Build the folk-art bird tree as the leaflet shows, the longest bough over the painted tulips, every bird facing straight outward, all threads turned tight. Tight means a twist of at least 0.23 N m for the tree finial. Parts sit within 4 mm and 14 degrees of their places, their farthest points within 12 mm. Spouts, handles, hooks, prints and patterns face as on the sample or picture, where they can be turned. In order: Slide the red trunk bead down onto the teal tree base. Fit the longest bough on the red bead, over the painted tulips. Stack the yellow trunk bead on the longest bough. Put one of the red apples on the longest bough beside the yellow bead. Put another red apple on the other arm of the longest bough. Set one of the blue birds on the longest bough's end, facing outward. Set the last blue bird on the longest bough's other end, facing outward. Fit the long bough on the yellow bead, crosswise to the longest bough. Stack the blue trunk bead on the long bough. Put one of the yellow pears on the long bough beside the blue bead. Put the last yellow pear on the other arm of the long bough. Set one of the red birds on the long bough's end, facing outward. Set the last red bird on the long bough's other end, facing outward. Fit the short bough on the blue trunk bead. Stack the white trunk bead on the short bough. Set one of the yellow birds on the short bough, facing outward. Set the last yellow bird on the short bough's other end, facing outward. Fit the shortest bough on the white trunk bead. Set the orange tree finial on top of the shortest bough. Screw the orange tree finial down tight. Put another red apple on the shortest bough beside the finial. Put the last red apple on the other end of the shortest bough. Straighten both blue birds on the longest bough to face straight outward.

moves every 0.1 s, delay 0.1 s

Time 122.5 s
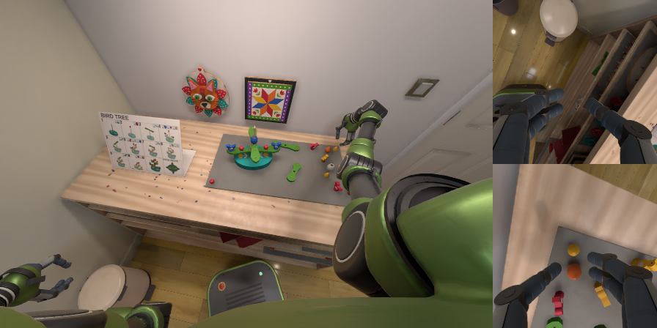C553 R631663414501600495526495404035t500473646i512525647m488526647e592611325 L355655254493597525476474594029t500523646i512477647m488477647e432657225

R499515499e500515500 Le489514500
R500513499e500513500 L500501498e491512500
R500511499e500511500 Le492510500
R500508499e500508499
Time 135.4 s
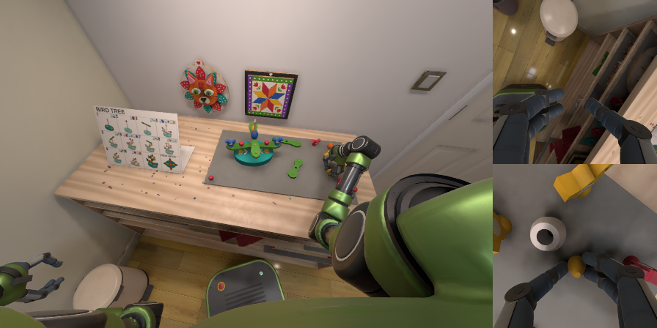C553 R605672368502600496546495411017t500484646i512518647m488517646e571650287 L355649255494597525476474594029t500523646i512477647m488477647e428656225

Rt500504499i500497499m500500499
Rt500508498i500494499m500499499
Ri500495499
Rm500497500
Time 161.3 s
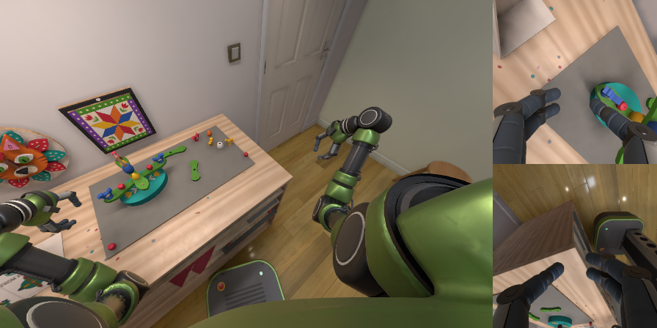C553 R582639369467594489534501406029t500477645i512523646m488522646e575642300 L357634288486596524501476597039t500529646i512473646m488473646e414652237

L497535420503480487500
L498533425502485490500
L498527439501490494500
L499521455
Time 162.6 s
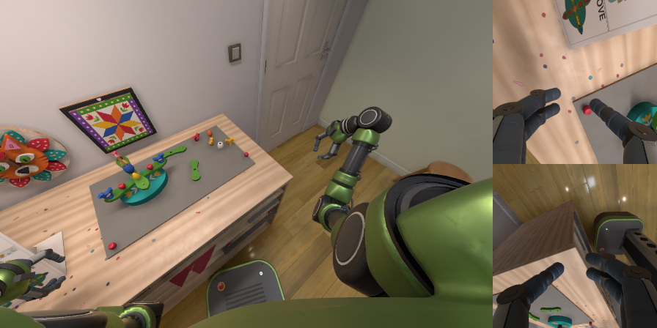C553 R581640369467594489534501406029t500477645i512523646m488522646e576642300 L356649256494597525477474594039t500529646i512473646m488473646e428656226

B500500548
B500500560
B500500569
B500500572
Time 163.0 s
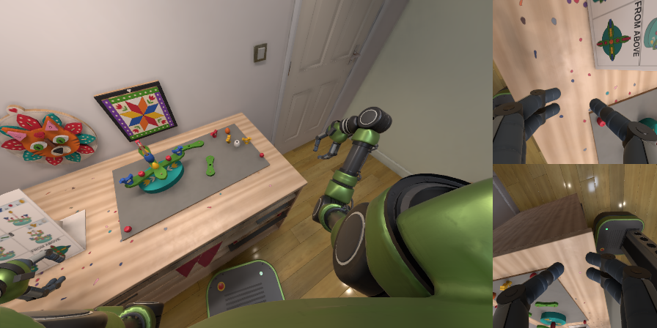C553 R581640369467594489534501406029t500477645i512523646m488522646e575642300 L356649256494597525477474594039t500529646i512473646m488473646e428656225

B500500570
B500500563
B500500552
B500500537
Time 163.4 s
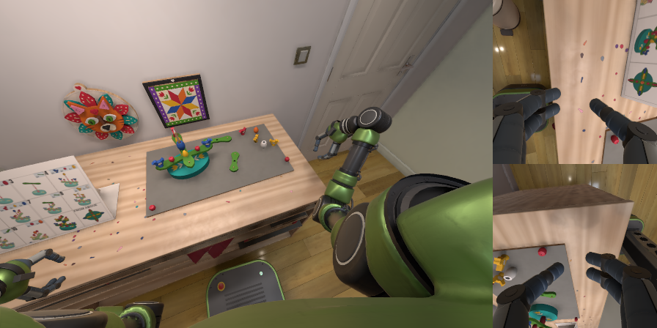C553 R582639370468594489534501406029t500477645i512523646m488522646e576642300 L356649256494597525477474594039t500529646i512473646m488473646e428656226

B500500520
hold
hold
hold
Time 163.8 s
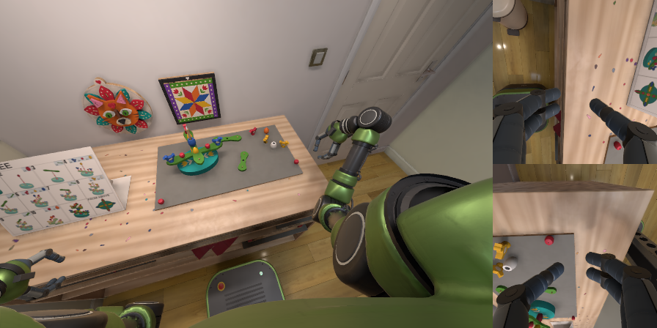C553 R582639370468594489534501406029t500477645i512523646m488522646e575642301 L356649256494597525477474594039t500529646i512473646m488473646e428656225

hold
hold
R495500503
R489502509
R478505520502499498500
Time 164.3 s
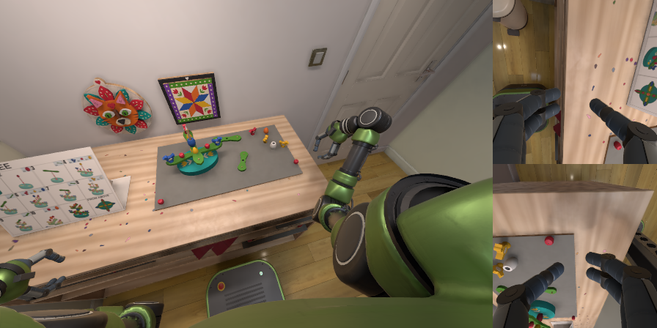C553 R581640370467594489534501406029t500477645i512523646m488522646e574642301 L356649256494597525477474594039t500529646i512473646m488473646e428656225

R467507531503498495500
R453510543506496490500
R443512551509495485500
R437514556512493480500
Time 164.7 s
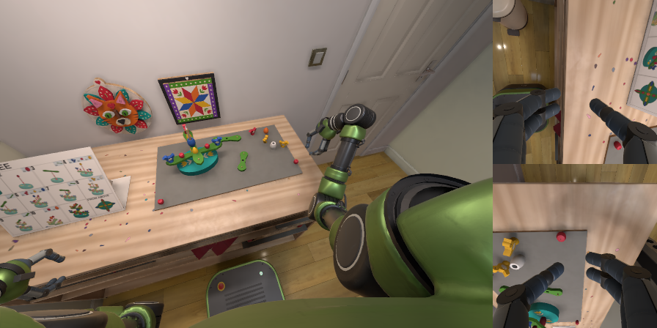C553 R567643383476597493537502407029t500477645i512523646m488522646e567642305 L356649256494597525477474594039t500529646i512473646m488473646e428656225

R435514557515491476500
R434515557516489472500
R433515557516488469500
R433515558515488468500
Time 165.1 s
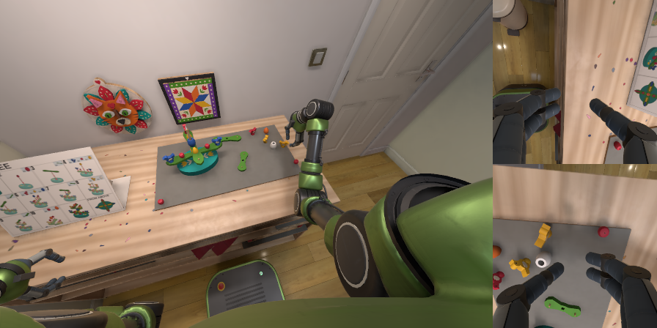C553 R550648400500600505547504412029t500477645i512523646m488522646e552640310 L356649256494597525477474594039t500529646i512473646m488473646e428656225

R434515558514489468500
R434516558513490470500
R435516558511491473500
R438516556509493478500
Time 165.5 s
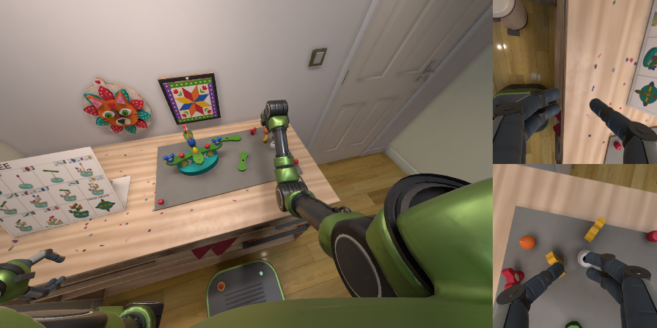C553 R529653419533592521558498418029t500477645i512523646m488522646e536633316 L356649256494597525477474594039t500529646i512473646m488473646e428656225

R443516552507494484500
R456516540505496490500
R469515528
R484512516
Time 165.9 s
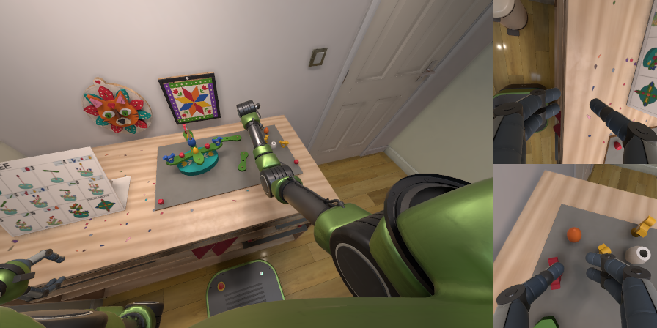C553 R511658435548583529561492422029t500477645i512523646m488522646e525620325 L356649256494597525477474594039t500529646i512473646m488473646e429656225

R493509508
hold
hold
hold
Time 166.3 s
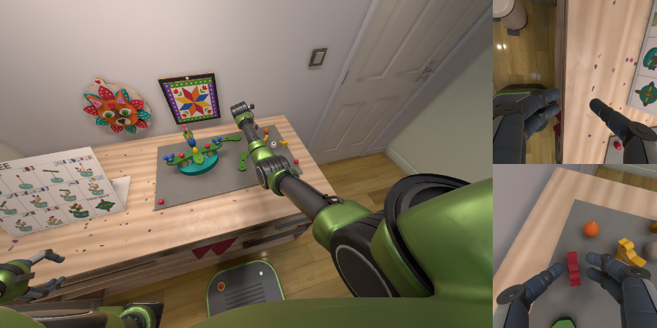C553 R508661438548582530562493422029t500477645i512523646m488522646e523617327 L356649256494597525477474594039t500529646i512473646m488473646e428656225

R501499499500500500500
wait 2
R502504500
R502510500
R503516500
R502519499
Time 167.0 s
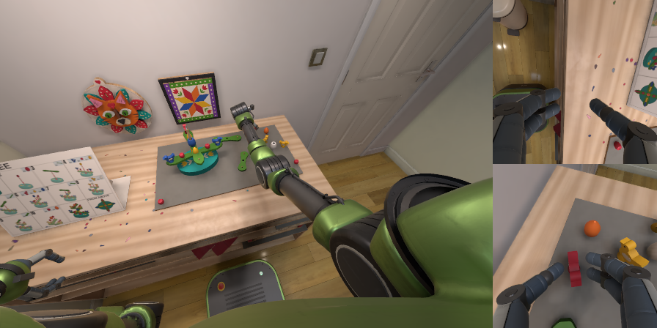C553 R508664439548582530562493422029t500477645i512523646m488522646e523617327 L356649256494597525477474594039t500529646i512473646m488473646e428656225

R502518499
R501515499t500504500i500496500m500497500
Rm500496500
R501504499t500504500i500495500m500496500
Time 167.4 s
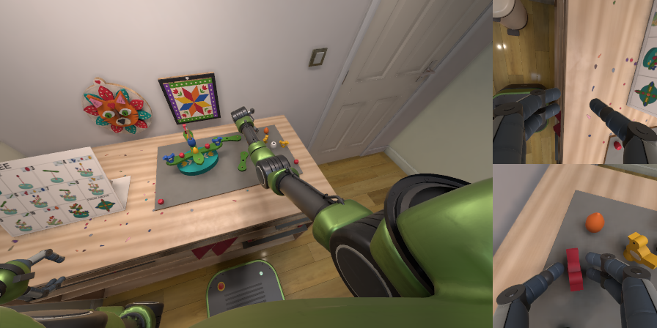C553 R508669439548582530562492422024t500479645i512520646m488520646e523617327 L356649256494597525477474594039t500529646i512473646m488473646e428656225

Rt500504500i500495500m500496500
Rt500504500i500495500m500496500
Rt500504500i500495500m500496500
Rt500504500i500495500m500496500
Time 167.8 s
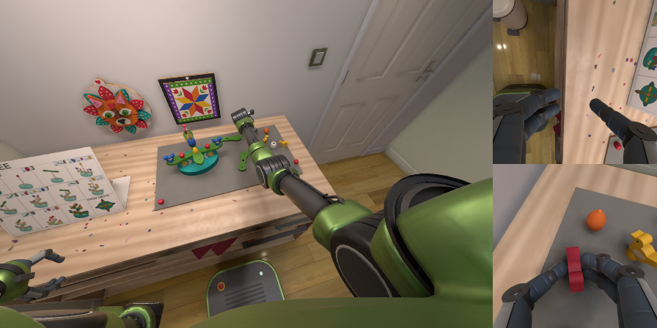C553 R508670439548582530562493422016t500483645i512516646m488516646e523617327 L356649256494597525477474594039t500529646i512473646m488473646e428656225

Rt500502500i500495500m500496500
Rt500501500i500499500m500499500
Rt500504498i500497498m500498499
Rt500506497i500497498m500497498
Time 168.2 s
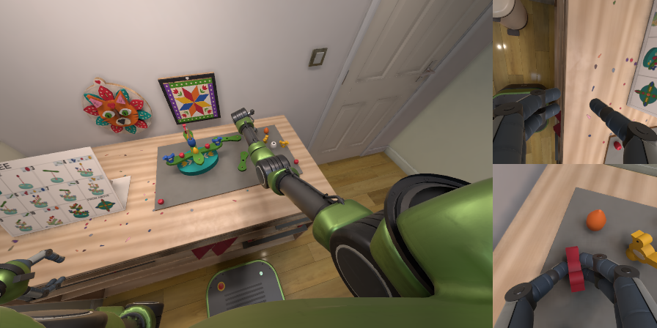C553 R508670439548582530562493422013t500484646i512514647m488515647e523617327 L356649256494597525477474594039t500529646i512473646m488473646e428656225

Ri500495498m500496498
Rm500496499
Rt500505499
hold
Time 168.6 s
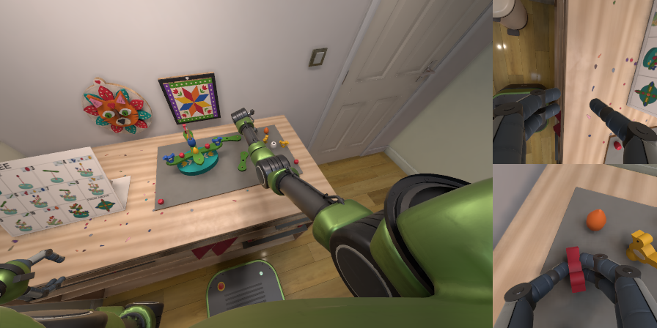C553 R508670439548582530562493422012t500485645i512514646m488515646e524617327 L356649256494597525477474594039t500529646i512473646m488473646e428656225

hold
hold
hold
hold
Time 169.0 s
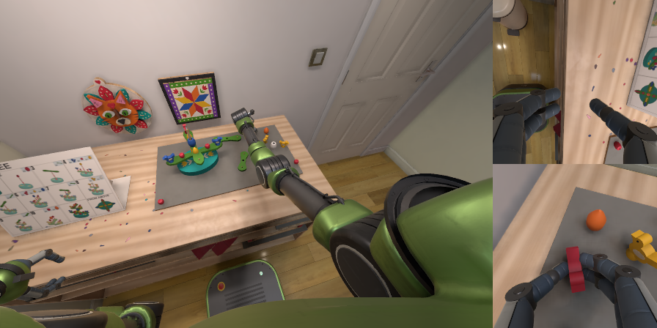C553 R508670439548582530562493422012t500485645i512514646m488515646e524617327 L356649256494597525477474594039t500529646i512473646m488473646e428656225

R502499499
R503499499
hold
hold
hold
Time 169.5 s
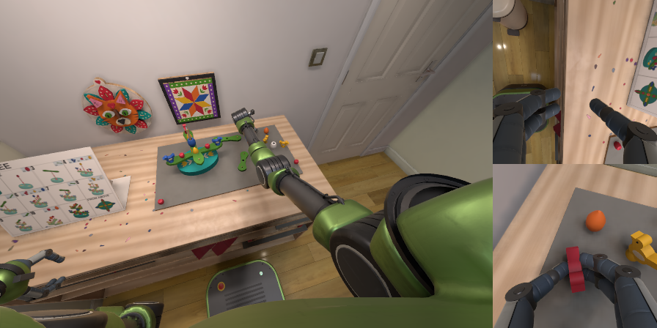C553 R509670439548582530562493422012t500485645i512514646m488515646e524617327 L356649256494597525477474594039t500529646i512473646m488473646e428656225

R501496499
R501491499
R500480497
R497469493499499500500
R484461477498496501500
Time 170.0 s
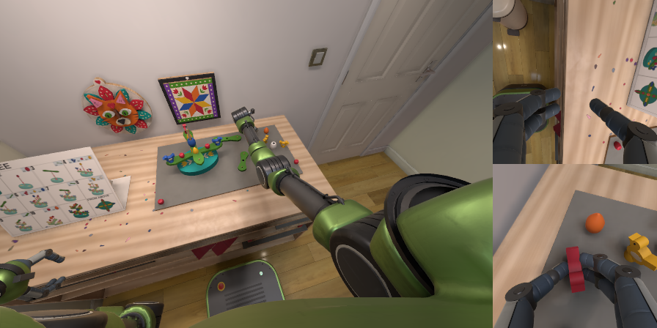C553 R508665438548583530562493422012t500485645i512514646m488515646e524618326 L356649256494597525477474594039t500529646i512473646m488473646e428656225

R471458460497491502500
R459462443496483503500
R454465435494476504500
R452470432493468505500
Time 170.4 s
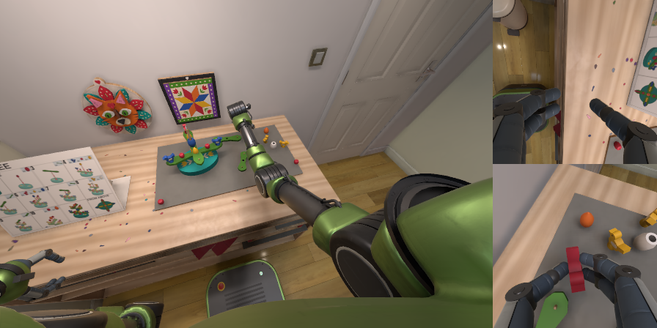C553 R499653426542584533571492430012t500485645i512514646m488515646e522628317 L356649256494597525477474594039t500529646i512473646m488473646e428656225

R451471431493462505500
R451473432495457504500
R451472431497454504500
R451473431500453503500
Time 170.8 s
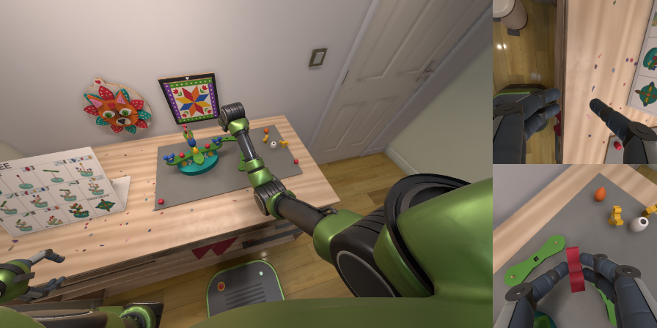C553 R480643402519588542596493472012t500485645i512514646m488515646e523636307 L356649256494597525477474594039t500529646i512473646m488473646e428656225

R451472431503454502500
R451473431505457501500
R451473432507462500500
R452475434506469500500
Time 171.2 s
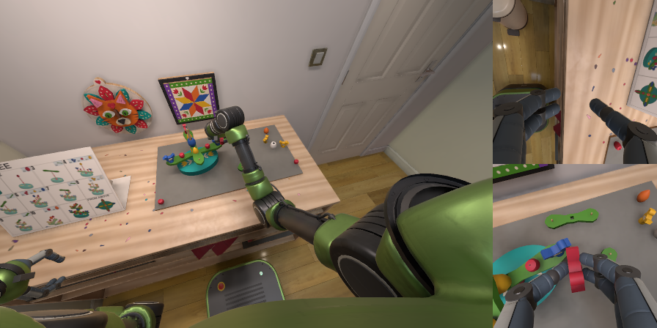C553 R466635382497587550599494515012t500485645i512514646m488515646e521641300 L356649256494597525477474594039t500529646i512473646m488473646e428656225

R454477438506477500500
R462485449504486500500
R472493461502492500500
R484499477
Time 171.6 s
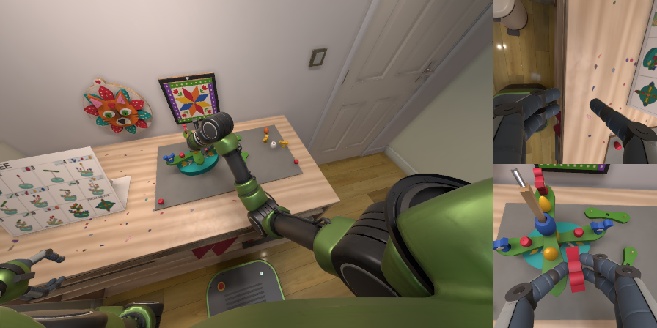C553 R451629363485583553592492539012t500485645i512514646m488515646e516642294 L356649256494597525477474594039t500529646i512473646m488473646e429656225

R492502487
hold
hold
R501500499
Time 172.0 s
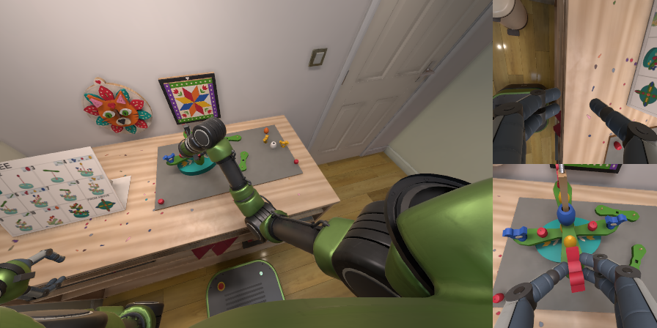C553 R448629359484583553591492540012t500485645i512514646m488515646e516642292 L356649256494597525477474594039t500529646i512473646m488473646e429656225

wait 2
R501502500
R501504501
R501507501
R502508500
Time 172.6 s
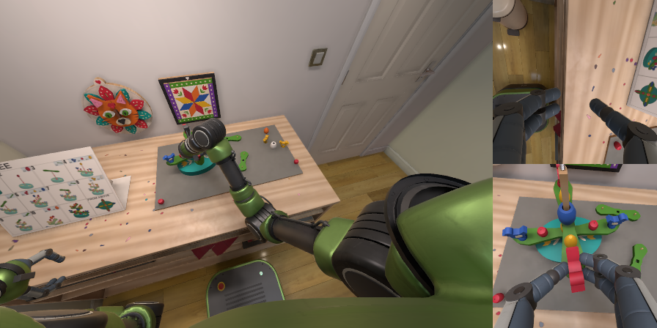C553 R448630359484583553591492541012t500485645i512514646m488515646e516643292 L356649256494597525477474594039t500529646i512473646m488473646e429656225

R502508499
R502508499
R501507499
R501507499
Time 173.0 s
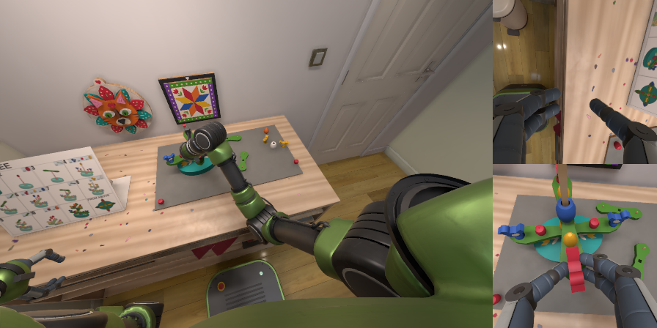C553 R448634359484583553591492540012t500485645i512514646m488515646e517644291 L356649256494597525477474594039t500529646i512473646m488473646e428656225

R501506499
hold
R501502499
hold
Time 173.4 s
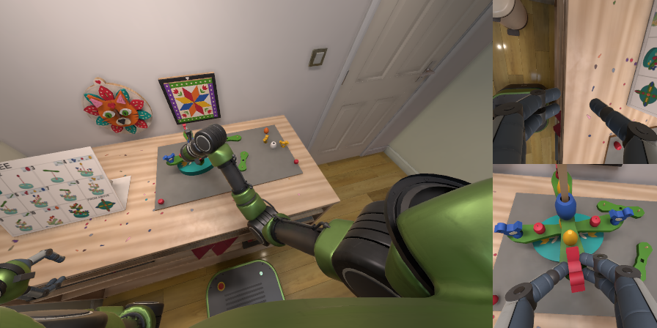C553 R448635359484583553591492540012t500485645i512514646m488515646e518645290 L356649256494597525477474594039t500529646i512473646m488473646e429656225

hold
hold
R502499500500501500500t500504499i500497500
Rt500501500i500499500m500499500
R502498500t500499500i500501500m500501500
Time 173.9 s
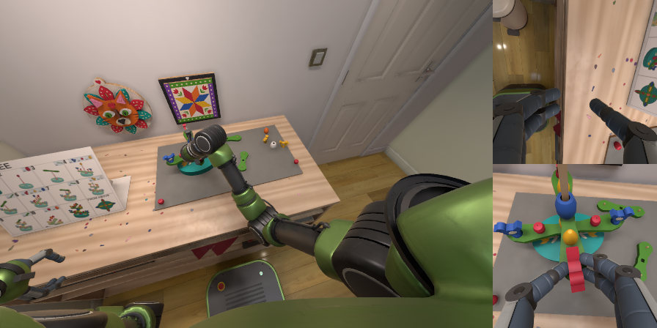C553 R448635359484583553591492540013t500485646i512514647m488515647e518645290 L356649256494597525477474594039t500529646i512473646m488473646e429656225

R501497499t500498500i500502500m500502500
R501496499t500497500i500503500m500504500
R501493499t500496500i500504500m500505500
R502483502501499501500t500494500i500506500m500506500
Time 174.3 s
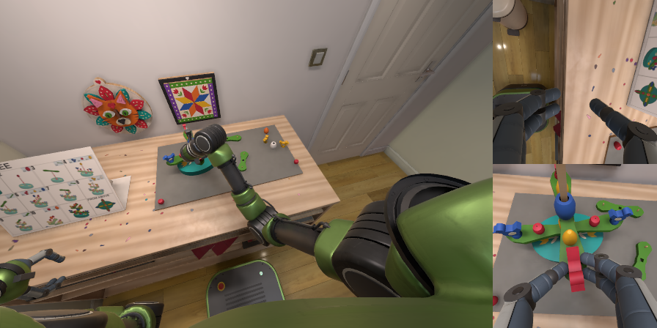C553 R448635359484583553591492540018t500482646i512516647m488517647e518644290 L356649256494597525477474594039t500529646i512473646m488473646e428656225

R503472508503497501500m500504500
R506468526511489500500
R509471543520480498500
R511480551529472494500
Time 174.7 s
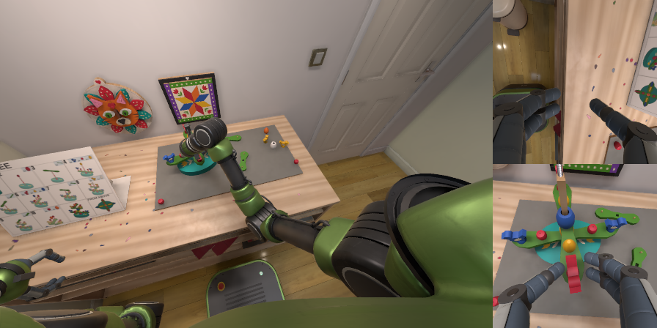C553 R449627364480580557589490545028t500477646i512521647m488522647e516641296 L356649256494597525477474594039t500529646i512473646m488473646e429656226

R511487548534468490500t500497500i500504500m500503500
R510492541537468485500t500488500i500512500m500512500
R509494536538470481500t500485500i500515500m500515500
R508496533537472477500
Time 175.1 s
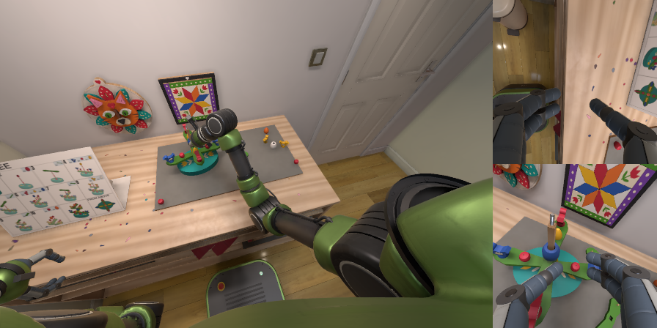C553 R451622380465558574567460563041t500470646i512528647m488528647e520641298 L356649256494597525477474594039t500529646i512473646m488473646e428656225

R508497532535474472500
R509499531532475467500
R510501530529476463500
R511503529525477460500m500501500
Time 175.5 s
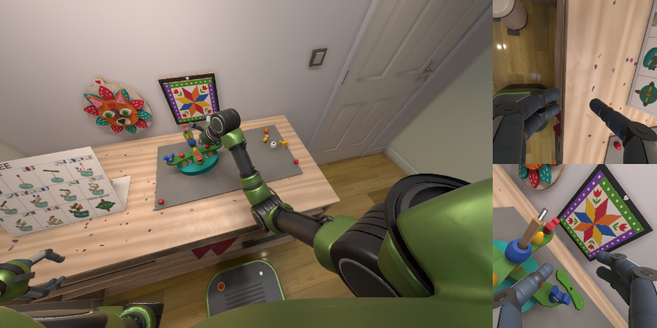C553 R453621391457540581529421554058t500462646i512537647m488537647e520640301 L356649256494597525477474594039t500529646i512473646m488473646e428656225

R512505527521478458500
R513507525518478457500
R514510522515478456500
R515512520512477455500
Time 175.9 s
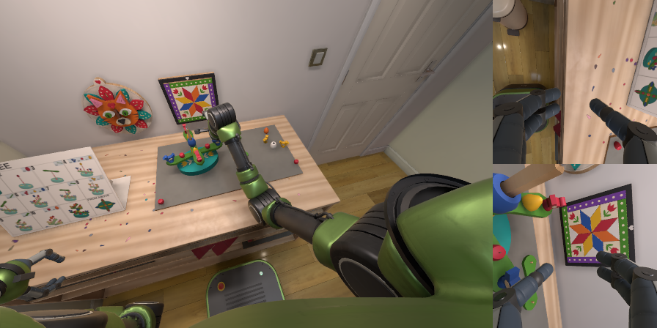C553 R457623400455540580477408533059t500462646i512537647m488537647e517636305 L356649256494597525477474594039t500529646i512473646m488473646e428656225

R515513518508476454500
R514513516505474455500
R514514514501473455500
R514515513497472456500
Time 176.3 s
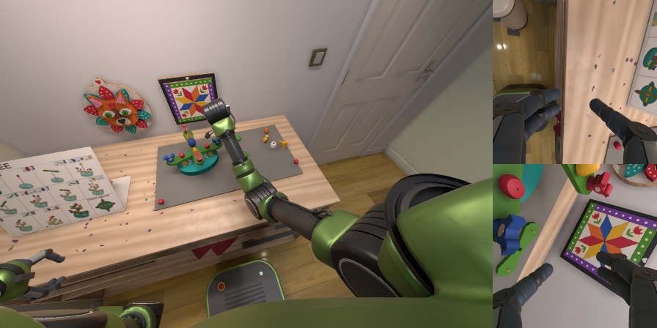C553 R461628407457555572429431511059t500462646i512537647m488537647e514631309 L356649256494597525477474594039t500529646i512473646m488473646e428656225

R514515512494471457500
R513515512491469459500
R513514511488467461500
R513515512486466464500
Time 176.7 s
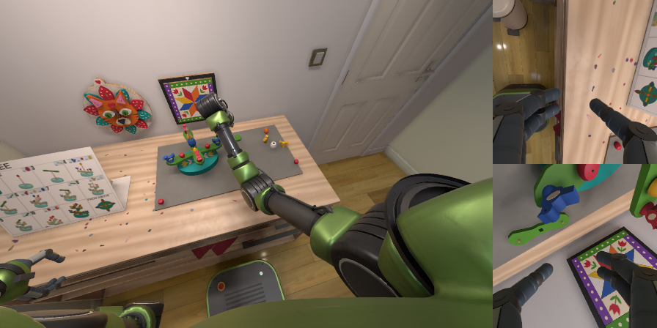C553 R465634411468577555405472485059t500462646i512537647m488537647e510624315 L356649256494597525477474594039t500529646i512473646m488473646e429656225

R514515512484464466500
R515517513483462469500
R516517513483459472500
R517520514484457477500
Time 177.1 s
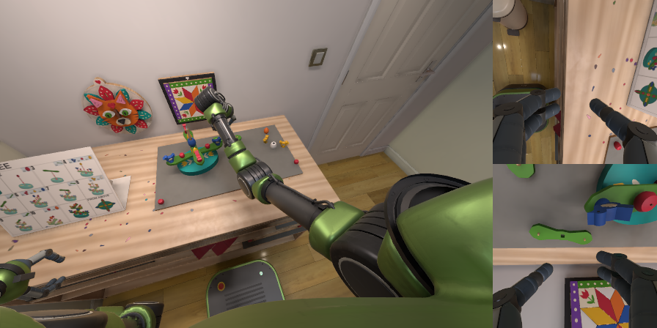C553 R470640414484594529414502449059t500462646i512537647m488537647e508614321 L356649256494597525477474594039t500529646i512473646m488473646e429656225

R518522515486454481500
R521526517488452486500
R524529519490451490500
R528536522493452493500
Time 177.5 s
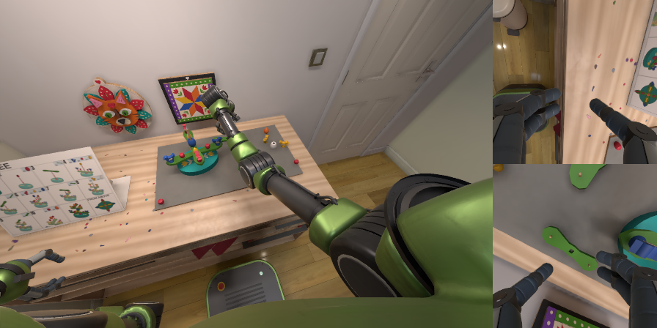C553 R477649420497600506458504409059t500462646i512537647m488537647e512611326 L356649256494597525477474594039t500529646i512473646m488473646e429656225

R530541523495456496500
R527540520497467498500
R521533515498480499500
R513522508
